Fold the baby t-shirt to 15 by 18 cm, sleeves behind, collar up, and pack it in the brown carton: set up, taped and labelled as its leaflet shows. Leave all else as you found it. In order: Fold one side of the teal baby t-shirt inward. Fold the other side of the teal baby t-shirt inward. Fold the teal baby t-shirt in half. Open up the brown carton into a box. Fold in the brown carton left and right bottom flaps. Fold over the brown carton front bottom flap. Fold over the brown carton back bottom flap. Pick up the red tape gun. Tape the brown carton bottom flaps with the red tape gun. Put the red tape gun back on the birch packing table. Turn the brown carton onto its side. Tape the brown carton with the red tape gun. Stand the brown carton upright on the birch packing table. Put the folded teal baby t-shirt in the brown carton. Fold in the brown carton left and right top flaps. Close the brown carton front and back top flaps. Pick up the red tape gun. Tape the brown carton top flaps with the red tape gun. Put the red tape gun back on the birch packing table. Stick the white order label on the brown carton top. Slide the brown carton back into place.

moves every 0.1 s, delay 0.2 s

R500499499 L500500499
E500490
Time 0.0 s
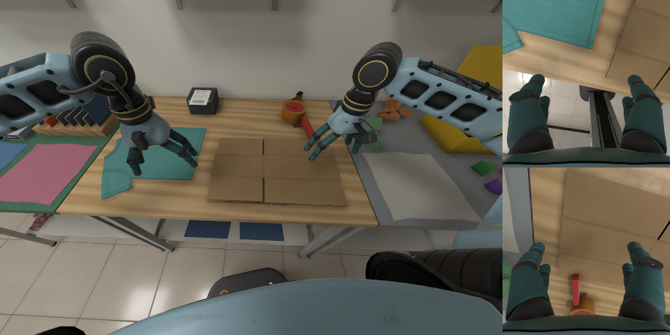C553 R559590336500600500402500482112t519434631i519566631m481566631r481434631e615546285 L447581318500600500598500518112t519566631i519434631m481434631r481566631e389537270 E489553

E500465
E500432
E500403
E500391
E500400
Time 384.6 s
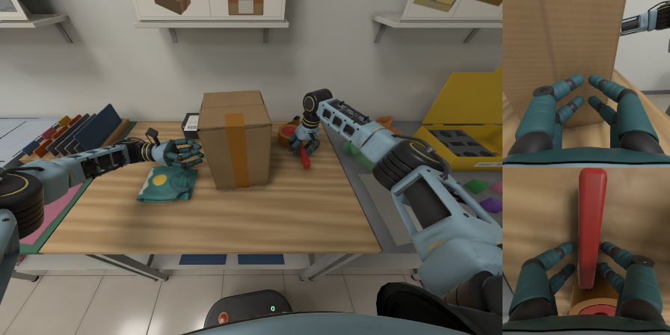C548 R553621381500600503401500487040t519473631i519529631m481528632r481473631e581565308 L457594349600500494494500400005t519511631i519489631m481489632r481511631e401559283 E491549

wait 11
R501500498
hold
hold
hold
R500491498
R500483497
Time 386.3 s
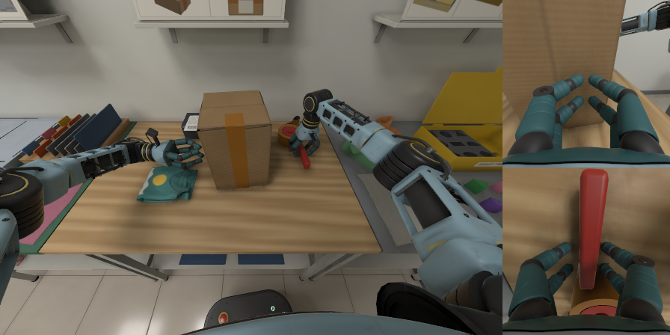C548 R553621381500600503401500487040t519472631i519528631m481528632r481472631e582565308 L457594349600500494494500400005t519511631i519489631m481489632r481511631e401559283 E491549

R500473496
R500469495
R500469495
R500473495
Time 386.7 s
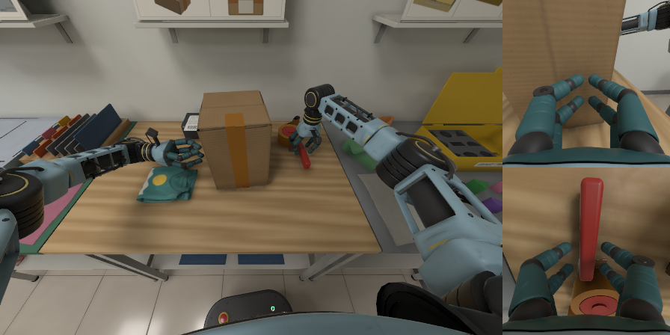C548 R553616381499600504401500487040t519472631i519528631m481528632r481472631e582564307 L457594349600500494494500400005t519511631i519489631m481489632r481511631e401559283 E491549

R500481497
hold
hold
hold
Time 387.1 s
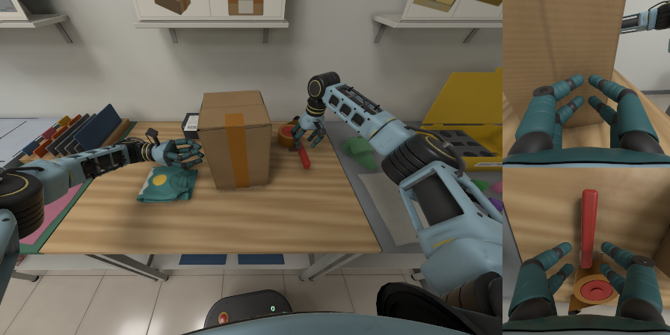C548 R553608380499600504401500487040t519472631i519528631m481528632r481472631e584561307 L457594349600500494494500400005t519511631i519489631m481489632r481511631e401559283 E491549

hold
R500497498499502502500t500512500i500488500m500487500r500513500
R500496497499504504500
R499494496498506506500t500513500i500488500m500487500r500513500
R499493495497507507500t500506500i500489500r500506500 L501499499
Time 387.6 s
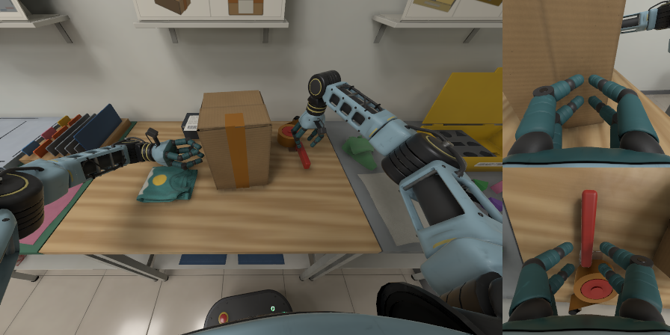C548 R553607380499600503401499488030t519477632i519524631m481523632r481476632e584561308 L457594349600500494494500400005t519511631i519489631m481489632r481511631e401559283 E491549

R499492494496509509500t500506500i500495500m500493500r500506500
R499491494496510510500i500495500r500505500
R499491494495512511500t500506497i500493497m500491496r500509496 L501499498
R498490493495513512500t500501499i500499499m500498499r500502499 L502499498
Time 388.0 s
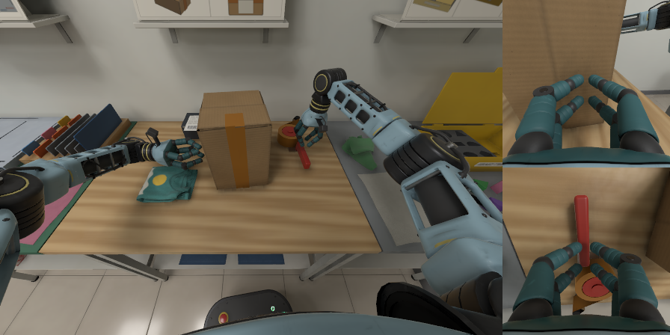C548 R553605378490600500401490497009t519488631i519513631m481513632r481486632e585561307 L458594349600500494494500400005t519511631i519489631m481489632r481511631e401559283 E491549

R497490492494514513500i500499500
R496489491494515514500t500499501
R496489491493516515500m500502501r500499501 L501499499
R496490491493516516500t500500501i500500501 L502499499500501500500
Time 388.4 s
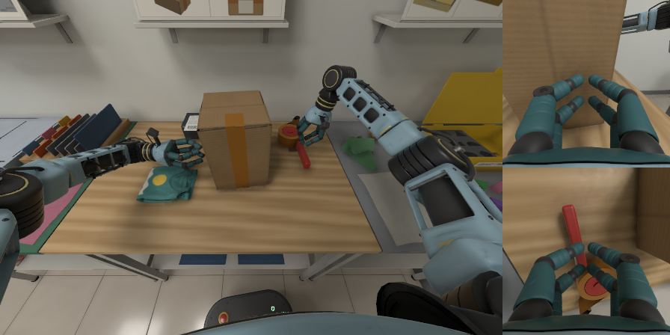C548 R551602377477597497403477512004t519490630i519510630m481509630r481490630e587561306 L458594349600500495495500400005t519511631i519489631m481489632r481511631e401559283 E491549

R495491491491516516500
R495492491490515515500
R493492491487514515500 L501500499
R493493491486513515500 L501500499
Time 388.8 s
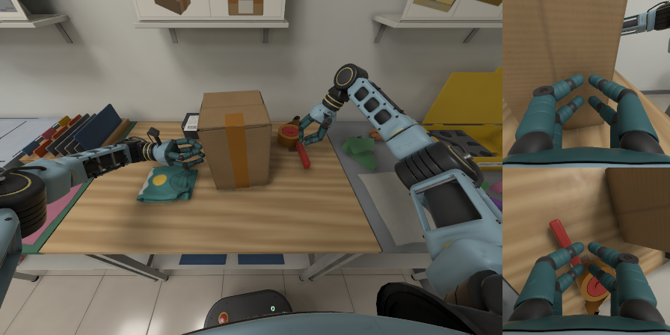C548 R550599374460591495413463532004t519490631i519510631m481510631r481490631e590563304 L458593349600500494494500400005t519511631i519489631m481489632r481511631e401559284 E491549

R492493491485513515500
R491493491485512515500 L502499499
R490493491485512515500
R489494491485512515500 L502499498
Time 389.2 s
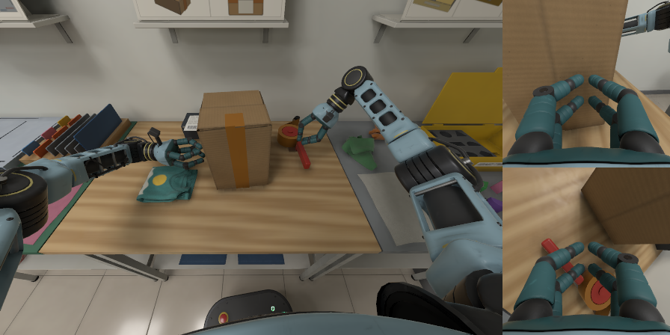C548 R547596371444582489426456550004t519490631i519510631m481510631r481490631e591565303 L459594349600500494494500400005t519511631i519489631m481489632r481511631e402559284 E491549

R489494491485513515500
R489495490485513515500 L501499498
R488495490485513515500 L501499499
R488496490485512515500
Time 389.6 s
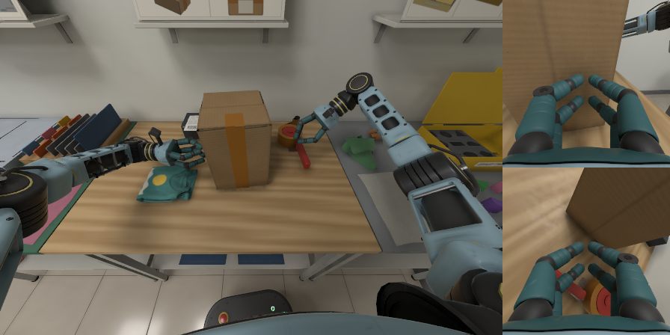C548 R543594369429569485442455567004t519490631i519510631m481510631r481490631e591568302 L459594349600500494494500400005t519511631i519489631m481489632r481511631e402559284 E491549

R487496490485512515500e507513490 L502499499
R486498489485512515500
R486498489485513515500
R486499488485512515500 L501499498
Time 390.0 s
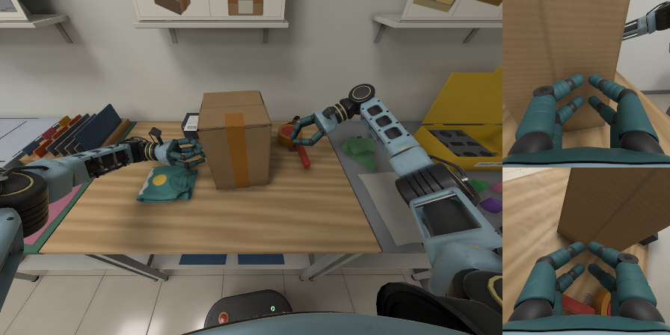C548 R539593366417554485459459582004t519490631i519510631m481510631r481490631e594573299 L460594350600500494494500400005t519511631i519489631m481489632r481511631e402559284 E491549

R486500488484508514500 L501499498
R486501488483503514500 L502499499
R486502488482498514500
R486504488482496514500 L501500499
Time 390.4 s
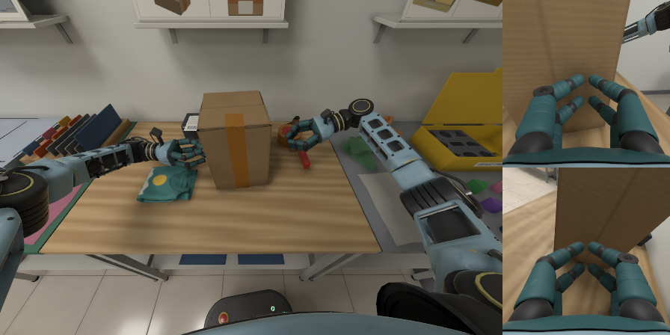C548 R534592363408537488476469592004t519490631i519510631m481510631r481490631e597578294 L460594350600500494494500400005t519511631i519489631m481489632r481511631e402559284 E491549

R485504488482495513500 L501500499
R485504488484496512500
R485503489485496511500 L501499498
R485502490487497510500 L501499498
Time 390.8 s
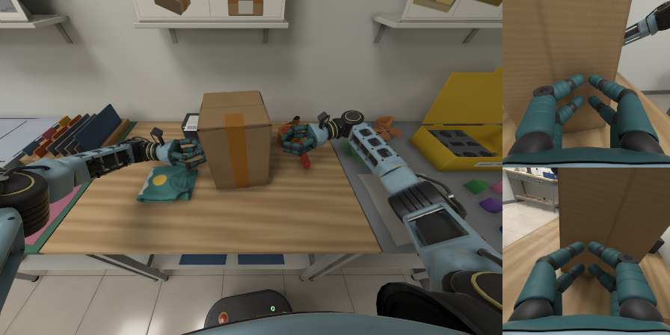C548 R529593359404519479476485596004t519490631i519510631m481510631r481490631e593582294 L461594350600500494494500400005t519511631i519489631m481489632r481511631e402559284 E491549

R485502492488497509500
R484501494490498507500 L501499499
R483500495493498505500 L501499499500501500500
R482499496
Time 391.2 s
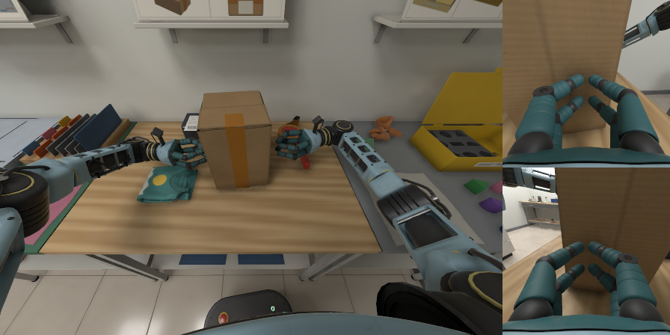C548 R524594357404505474474496596004t519490631i519510631m481510631r481490631e589586295 L461594350600500494494500400005t519511631i519489631m481489632r481511631e402559284 E491549

R487500497
hold
R497499498
R499499498
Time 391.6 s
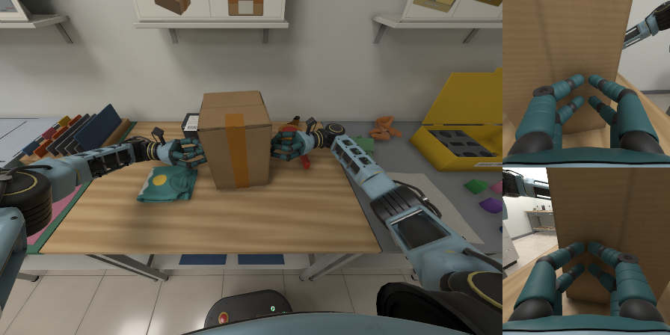C548 R520594356404500472472500596004t519490631i519510631m481510631r481490631e586588295 L461594350600500493493500400005t519511631i519489631m481489632r481511631e403559285 E491549

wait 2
R499499499 L501499499
R498499499 L502499499
R496499498 L504499499
R495499498 L505500499
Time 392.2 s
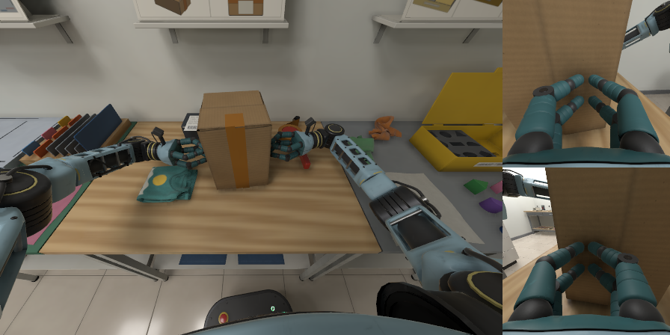C548 R519594356404500472472500596004t519490631i519510631m481510631r481490631e586588295 L461594350600500493493500400005t519511631i519489631m481489632r481511631e403559285 E491549

R495499498 L505499499
R495500498 L505499499
R495500498 L505499499
L505499499
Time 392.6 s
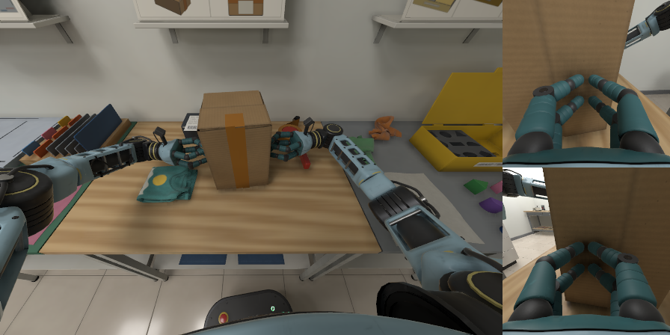C548 R518594356404500472472500596004t519490631i519510631m481510631r481490631e585588295 L463594350600500493493500400005t519511631i519489631m481489632r481511631e403559285 E491549

R496500497i500501500 Lm500499500
Rm500503502 Li500496502
Rm500504502 Li500495503m500497501
Ri500503501 Li500494503m500496501
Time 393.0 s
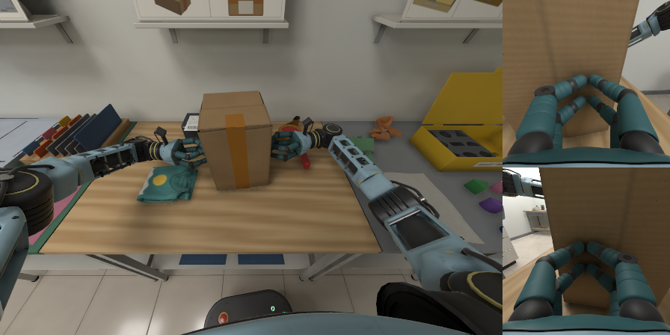C548 R517594356404500473473500596003t519490631i519509631m481508630r481490631e585589295 L463594350600500493493500400001t519511631i519493629m481492630r481511631e403559285 E491549

Rm500505503 Li500493504m500495502
Rm500506503 Li500492504m500495502
R497498497501500500500i500504501 L504498498i500491504m500494502
R496494496502500501500m500507503 L504495497502500501500i500490504
R497491494504500501500e506498499 L505491496504500501500i500490504m500494502
R497487492505500501500i500504502m500508504 L505487494506501501500i500490504e497489500
R497485490507501501500i500505502m500509504 L505486493507502501500i500490504m500495502
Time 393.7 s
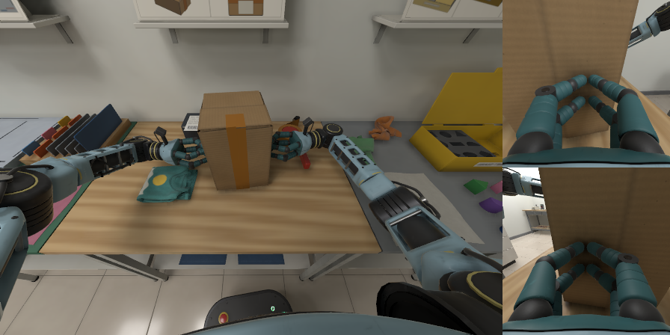C548 R517594355404501473473499596003t519490631i519509630m481508630r481490631e586589295 L463593350600500493493501400002t519511631i519493630m481491630r481511631e403559285 E491549

R497485489509501502500 L506486493509502501500i500489504
R497487488511501502500m500510504 L506489492510502502500
R497489487513501502500 L506491491512502502500i500489504m500495502
R498492484515501502500i500506502m500511504 L507493489515503502500i500489504
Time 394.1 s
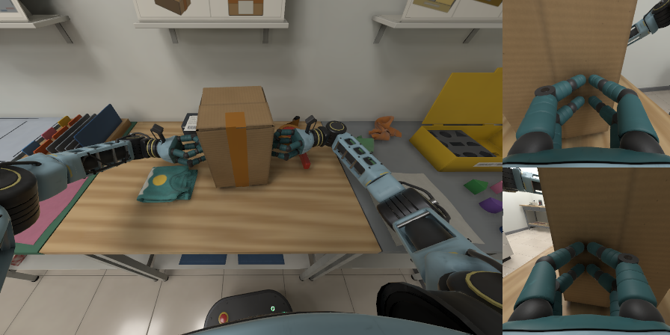C548 R518590353403503474474493596003t519490631i519509630m481508630r481490631e590588293 L463589348600501492492508401003t519511631i519492630m481490631r481511631e401555284 E491549

R498493482517502503500 L507495488517503502500i500488504
R498495480519502503500m500512504 L508496487519504502500
R498496480520502502500i500506503m500512504 L507497487520504502500i500488504m500496502
R498498479521502502500m500513504 L507499487521504502500i500488504
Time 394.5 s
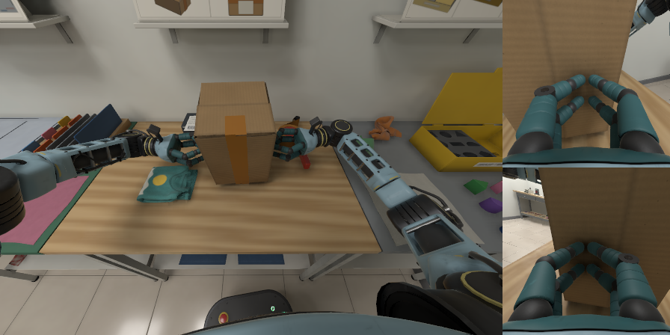C548 R518587350403505477476477594004t519490631i519510630m481508630r481490631e595589289 L464587346600503491490523403003t519511631i519491631m481489631r481511631e398553282 E491549

R498499480521502502500 L508500487521504502500
R498501479521502501500 L508502488520505502500
R498502479520502500500m500512504 L508503488520506502500
R498504479520502500500 L508505488520507502500i500487504
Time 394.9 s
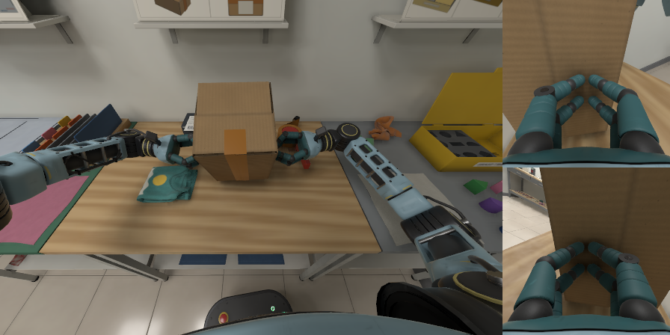C548 R519587344402508482480456588005t519490631i519511631m481509631r481490631e600590282 L464587342599507488486544411004t519511631i519491631m481489631r481511631e395552279 E491549

R497506479520501499500m500513504 L508506488520507502500m500497501
R497507479520501498500e512499483 L508507489520507502500
R497507480520500497500e512497484 L507508489519507502500m500498501e503498503
R497508481519500497500e512496484 L508508490519507502500i500486504
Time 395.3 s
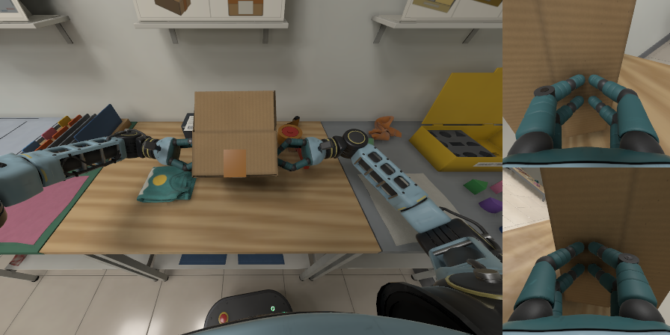C548 R520588338402513487482438577005t519490631i519511631m481510631r481490631e605591275 L465588339598512484480562424004t519511631i519491631m481489631r481511631e394552279 E491549

R498508482519500497500m500513504 L508509490519507503500
R498509482519501496500 L508509490519507503500
R497510482519501495500 L507510490519507503500
R497511482519500495500i500504502 L507511490519506503500i500485504
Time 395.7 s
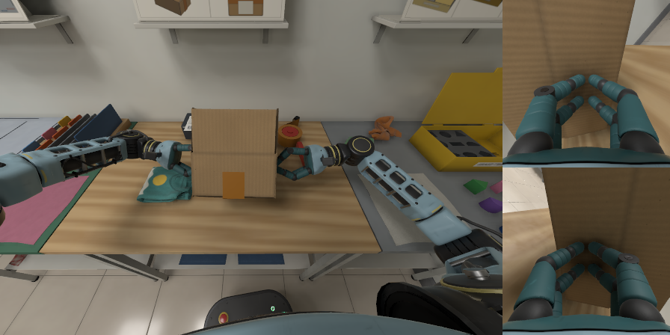C548 R521591333402518492481424563005t519490631i519511631m481510631r481490631e610589269 L465591336597517480474576441004t519511631i519491631m481489631r481511631e394551279 E491549

R497512483519500494500m500513504 L507513491519506503500
R498513484519500494500 L507513491519506503500i500485505
R498513485519500493500i500504501 L507514492519506503500i500484505m500498502
R498514486518500493500 L507514492519505503500
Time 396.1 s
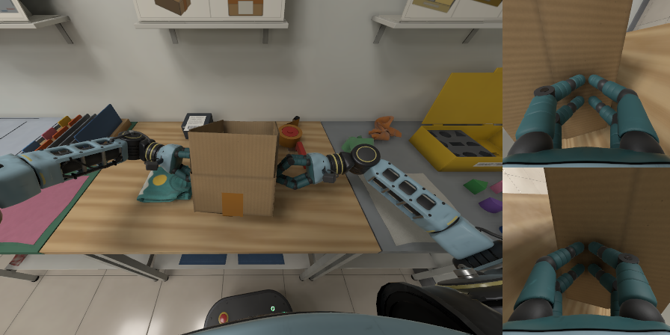C548 R521595328403525498477414546005t519490631i519511631m481510631r481490631e613587263 L466595334595524478469586460003t519511631i519491630m481490631r481511631e393551278 E491549

R498514486518501492500 L507514492519504503500
R497514487517501492500 L507515493518504504500
R498515488517501492500m500514504 L507515493518504504500i500484504m500497501
R497515489515500492500i500503502 L507515494516503504500
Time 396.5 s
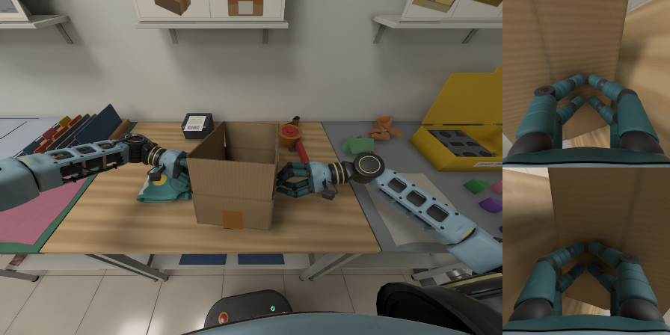C548 R522600324405532505471409529005t519490631i519511631m481510631r481490631e616585258 L467600332592532479464591481004t519511631i519491631m481490632r481511631e392552277 E491549

R497516491512500493500e506493493 L507515495513502503500i500483505
R497516492509500494500m500515504 L506516496510502503500m500496501
R497516493507500496500 L505517496507501502500i500482505
R497516495506500497500m500516505 L505517497505501502500m500496501
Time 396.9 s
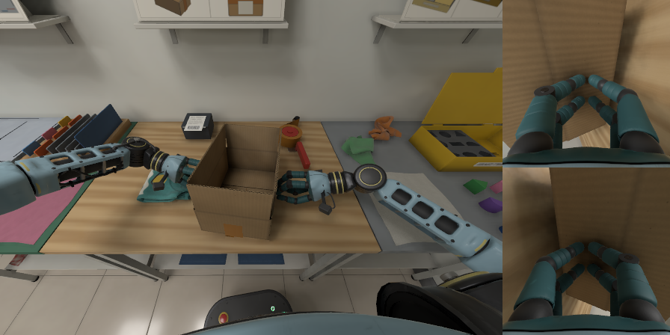C548 R522605322409539512463408514004t519490631i519510631m481509631r481490631e618582253 L467605330590539482461592499003t519511631i519491631m481491631r481511631e391552276 E491549

R497515496504500498500i500505502m500517505 L505516497504500501500
R496512497503500498500 L505513497
R496508497 Li500481504
Rm500517505
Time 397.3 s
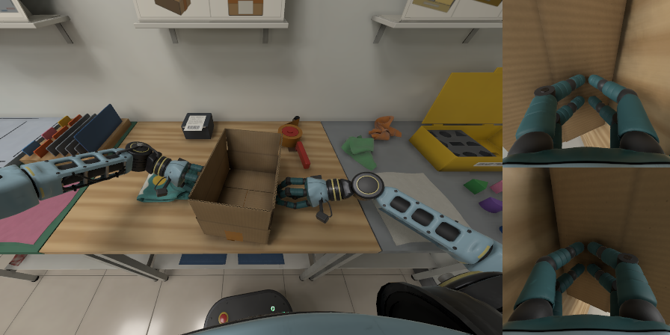C548 R522610321410541516459409508004t519490631i519510631m481509631r481490631e619582251 L468610330589542483459591507004t519511631i519491631m481490631r481511631e391554276 E491549

Rm500518505
Ri500505502 Li500482505
hold
R496500498 L504500499
R498500497 L500500499
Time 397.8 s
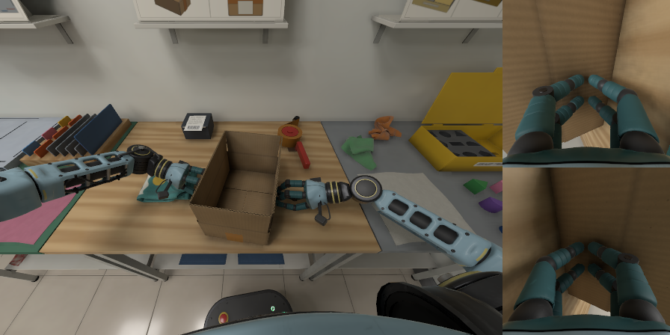C548 R522612321411542517459409507004t519490631i519510631m481510631r481490631e619582251 L467612330589542484459591508005t519511631i519489631m481489631r481511631e391555276 E491549

R501500497 L494499500
R505500496m500517504 L489494501500500502500
R508499496500499499500i500502500 L486487502501499504500i500485504m500501500e496487497
R511495496500499498500i500498499m500511502e500497498 L482480502501499506500i500490502m500502499e495480494
R512492496500499497500i500496498m500501500e506487498 L478475503501498508500i500499500
